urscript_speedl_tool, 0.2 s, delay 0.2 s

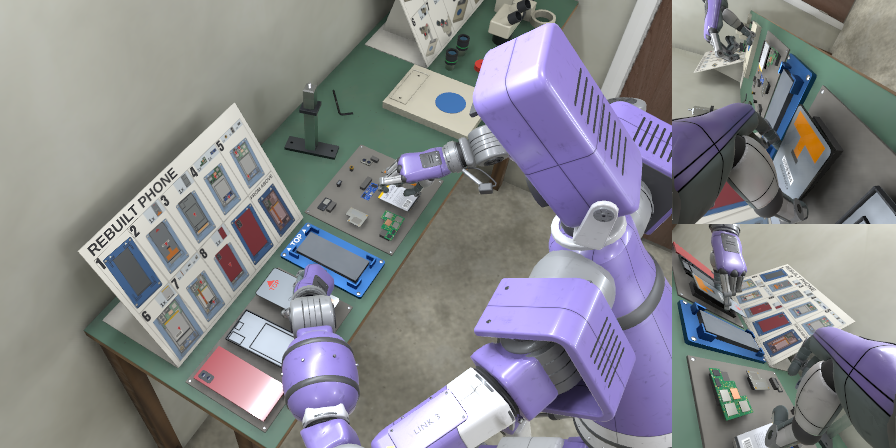R 127 1094 931, -49 87 10, -85 -46 -25, 25, tips 16 19 107, 16 75 107, 6 43 74, -10 40 66. L -67 1132 699, -50 81 31, -51 1 -86, 47, tips 15 -4 124, 15 -89 125, 6 -44 68, -10 -41 61. Base. Camera 1159, 0 79 61, 100 0 0

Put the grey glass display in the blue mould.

speedl(in_tool([0.000, 0.000, 0.000, 0.00, 0.00, 0.00]), a=5) # right
rq_move(188) # right
set_thumb([0.000, 0.000, 0.000]) # right
set_index([0.000, 0.000, 0.000]) # right
set_middle([0.000, 0.000, 0.000]) # right
set_ring([0.000, 0.000, 0.000]) # right
speedl(in_tool([-0.004, -0.207, -0.022, 0.02, 0.00, 0.03]), a=5) # left
rq_move(169) # left
set_thumb([0.000, 0.000, 0.000]) # left
set_index([0.000, 0.000, 0.000]) # left
set_middle([0.000, 0.000, 0.000]) # left
set_ring([0.000, 0.000, 0.000]) # left
set_base([0.000, 0.000, 0.00])
